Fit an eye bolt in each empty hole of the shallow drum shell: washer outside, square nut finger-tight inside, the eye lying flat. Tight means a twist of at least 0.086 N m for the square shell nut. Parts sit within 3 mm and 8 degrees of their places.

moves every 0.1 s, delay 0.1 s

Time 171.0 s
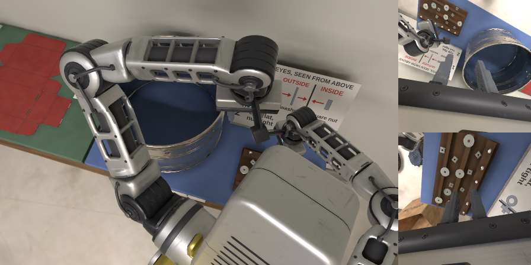C566 R561732334499600495489505599020e590658276 L522645322509599512401510497042e448612332

R467536526504530498500 L496549530502466490500e483530520
R475534519504521498500 L496548530502466489500
R484532512503513499500 L496548530501466488500
R493525506502506500500e488524502 L497548529501466487500
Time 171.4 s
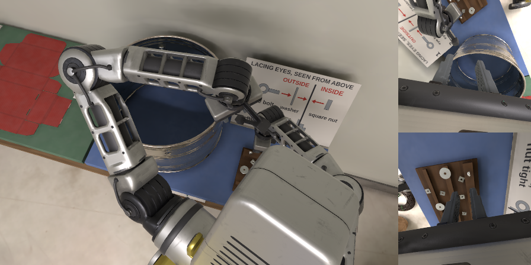C566 R549746343500600498525501597020e577667282 L520664334515597520414523454042e443622338

R498516502e497517499 L496548529500467487500
R500508500 L496545528500469487500e488532511
L496540525500473488500e490530509
R500501500500500500500 L497529519500480491500
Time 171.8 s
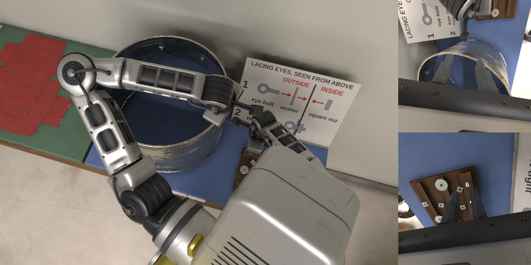C566 R548754345500600500530500595020e573674282 L519685347521593529452536420042e436634342

L498518512500487494500
L500509506500494497500
L500503502
hold
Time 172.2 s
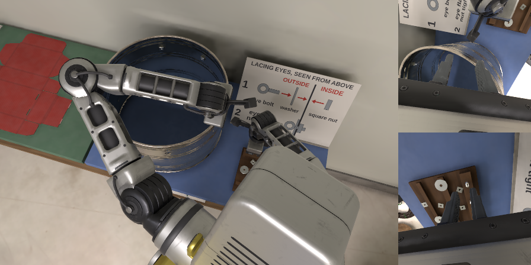C566 R548754345500600500530500595020e574674282 L518695353523591533474539412042e434640344

L500499500500500500500
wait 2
B503500500
B510500500
B514500500
